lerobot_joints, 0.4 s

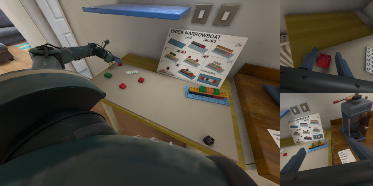R joints 49 75 17 138 -86 87 39, 346 -274 388, 87 33 -38, 34 -94 -5, 110. L joints 71 81 -88 52 -27 48 -77, 514 644 53, 77 -25 -58, -31 -95 0, 46. Torso joints 355. Base. Head 41 47. Camera 89 53 423, 51 45 -73, 66 -75 0
{"right_j1.pos": 48.7, "right_j2.pos": 75.0, "right_j3.pos": 17.2, "right_j4.pos": 138.5, "right_j5.pos": -86.4, "right_j6.pos": 86.5, "right_j7.pos": 38.8, "right_grip.pos": 100, "left_j1.pos": 70.9, "left_j2.pos": 81.4, "left_j3.pos": -88.0, "left_j4.pos": 52.2, "left_j5.pos": -26.6, "left_j6.pos": 47.7, "left_j7.pos": -77.5, "left_grip.pos": 42, "t1.pos": 355.3, "forward.pos": 0.0, "left.pos": 0.0, "turn_left.pos": 0.0, "pan.pos": 41.2, "tilt.pos": 46.9}

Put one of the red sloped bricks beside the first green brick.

{"right_j1.pos": 48.7, "right_j2.pos": 75.0, "right_j3.pos": 17.2, "right_j4.pos": 138.5, "right_j5.pos": -86.5, "right_j6.pos": 86.5, "right_j7.pos": 38.8, "right_grip.pos": 100, "left_j1.pos": 67.8, "left_j2.pos": 79.6, "left_j3.pos": -87.7, "left_j4.pos": 49.3, "left_j5.pos": -22.4, "left_j6.pos": 48.5, "left_j7.pos": -81.9, "left_grip.pos": 42, "t1.pos": 355.3, "forward.pos": -0.1, "left.pos": 0.1, "turn_left.pos": 0.0, "pan.pos": 41.0, "tilt.pos": 46.9}
